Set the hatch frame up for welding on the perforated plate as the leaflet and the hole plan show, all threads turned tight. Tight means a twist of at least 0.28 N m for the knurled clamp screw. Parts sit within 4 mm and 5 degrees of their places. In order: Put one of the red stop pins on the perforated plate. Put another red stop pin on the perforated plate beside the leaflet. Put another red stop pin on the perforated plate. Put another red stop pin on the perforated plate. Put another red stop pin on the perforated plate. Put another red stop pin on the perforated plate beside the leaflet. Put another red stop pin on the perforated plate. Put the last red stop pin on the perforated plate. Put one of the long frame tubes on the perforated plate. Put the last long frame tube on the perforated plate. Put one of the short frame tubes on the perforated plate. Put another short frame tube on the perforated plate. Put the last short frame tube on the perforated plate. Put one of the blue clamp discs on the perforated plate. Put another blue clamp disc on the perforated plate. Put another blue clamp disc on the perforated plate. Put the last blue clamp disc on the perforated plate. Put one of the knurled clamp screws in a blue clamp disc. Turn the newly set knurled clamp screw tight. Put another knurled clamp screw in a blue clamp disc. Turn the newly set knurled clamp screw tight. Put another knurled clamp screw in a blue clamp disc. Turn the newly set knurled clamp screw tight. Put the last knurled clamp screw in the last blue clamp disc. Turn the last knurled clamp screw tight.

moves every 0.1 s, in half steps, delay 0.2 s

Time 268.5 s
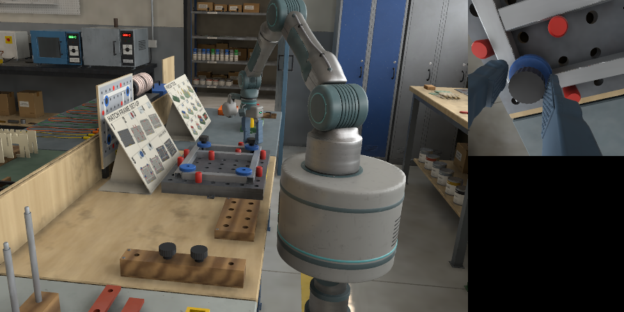C518 R512628693500600500416500554046e538501626

R505496475500372502500
R511496475498372500500
R514498477500372500500
R519498481500372500500
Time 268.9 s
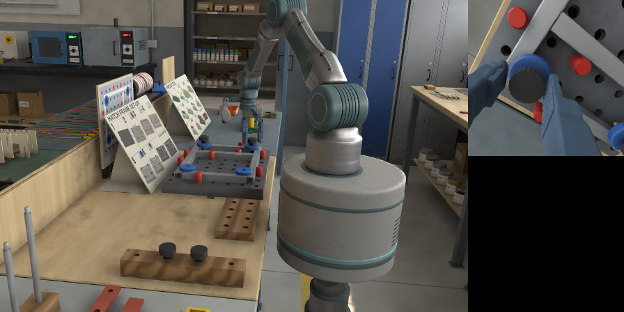C518 R512628688499600501409500458046e538498623

R524498484500372500500
R525496491500372500500
R524496495499372498500
R525496503500372498500
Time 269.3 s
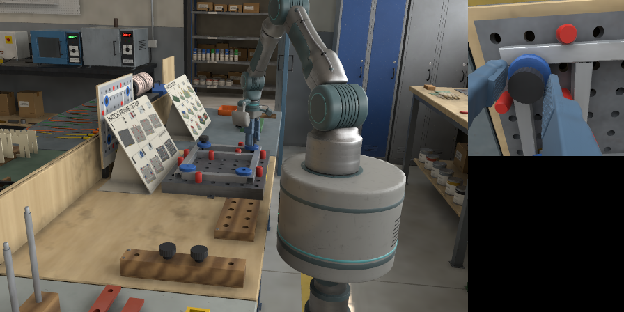C518 R515628685499600501465500406046e540496622

R524496506500372500500
R522498511500372500500
R517498515500372500500
R512498517501384499500
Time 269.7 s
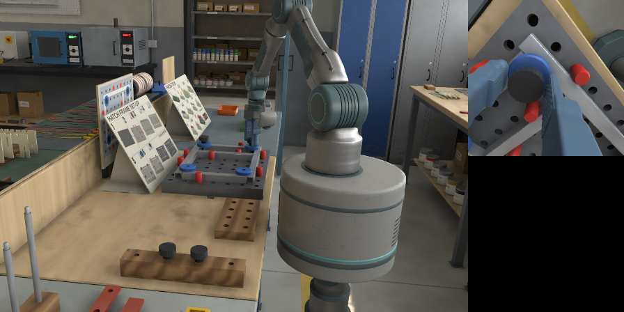C518 R520628686499600500560500420046e543496623

R504496514500408500500
R499496509500442500481
R499496502500474500500
R500498498
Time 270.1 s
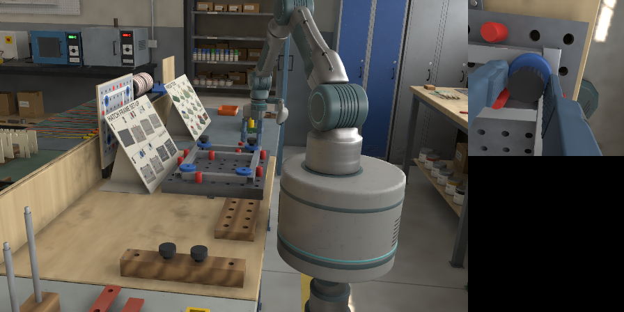C518 R522628690500600500598500481046e543497625

R500498498502500500500
hold
hold
hold
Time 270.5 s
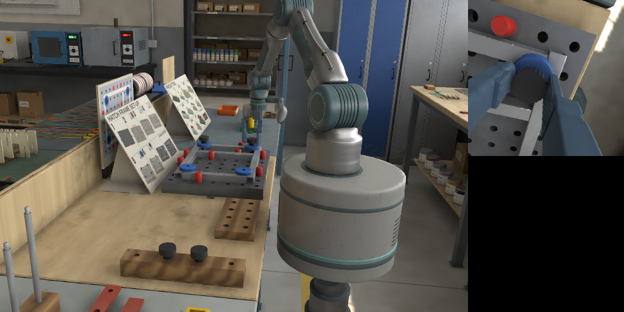C518 R521628690500600500599500487038e543498625

hold
R501498494500524502500
R500498488500554500500
R495498485500588500500
R492498481500612500500
